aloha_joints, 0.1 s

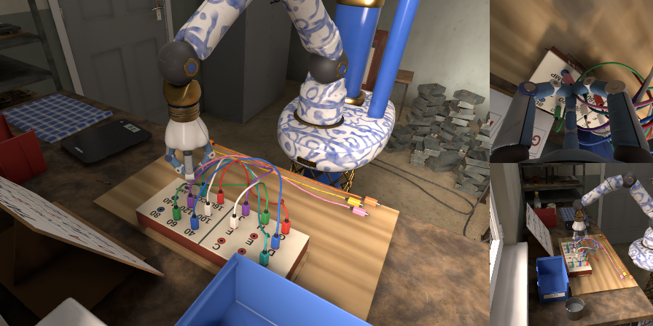R joints 22 35 11 91 -6 56 -109, 549 -116 89, -1 3 -100, -17 99 3, 1, tips 0 -7 131, 9 4 133, -8 3 133. Torso joints 576. Base. Camera 968 263 521, -71 -41 -58, -52 85 3
[0.387, 0.604, 0.197, 1.581, -0.100, 0.981, -1.907, 0.01, 0.000, -0.007, 0.131, 0.009, 0.004, 0.133, -0.008, 0.003, 0.133, 0.576, 0.000, 0.000, 0.000]

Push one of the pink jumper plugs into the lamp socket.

[0.390, 0.608, 0.186, 1.574, -0.116, 0.978, -1.910, 0.00, 0.000, -0.001, 0.128, -0.002, -0.001, 0.125, 0.005, -0.003, 0.124, 0.576, 0.000, 0.000, 0.000]
